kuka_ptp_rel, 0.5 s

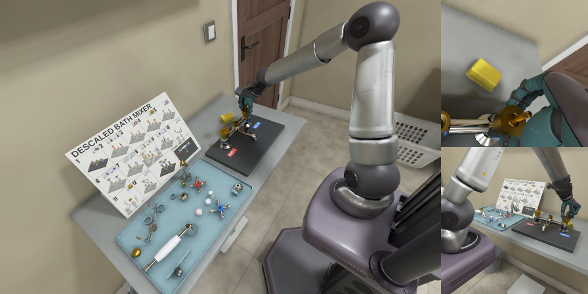R joints 42 33 26 97 -44 20 38, 592 -199 925, 0 1 -100, 91 -41 -1, 33, tips 13 22 124, 24 71 125, 6 70 125, -10 41 57, -22 41 52. Torso joints 632. Base. Camera 120 470 1504, 50 -50 -71, -76 -65 -9

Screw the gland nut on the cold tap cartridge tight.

PTP_REL {A1 -20.62, A2 4.18, A3 -16.02, A4 -8.68, A5 -0.77, A6 25.53, A7 42.83}
GRIP(18.9)
SET_thumb({thumb_x -3.4, thumb_y -20.8, thumb_z 7.1})
SET_index({index_x 1.0, index_y 10.9, index_z 2.8})
SET_middle({middle_x 0.3, middle_y 9.9, middle_z 3.8})
SET_ring({ring_x 0.1, ring_y 0.9, ring_z -0.6})
SET_little({little_x -0.4, little_y 1.1, little_z -1.1})
